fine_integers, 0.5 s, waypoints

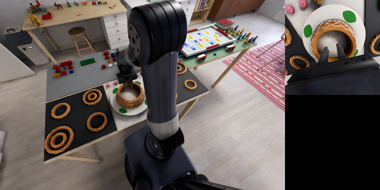R 442 34 120, -1 0 -100, 0 -100 0, 28. Base. Camera 5 126 694, 50 -22 -84, -40 -92 0
44157,3381,12044,-31376,-26,137,2822,0,0,0

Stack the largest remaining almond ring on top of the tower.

48998,-15020,10097,-31350,-31,96,2822,-5,1,1
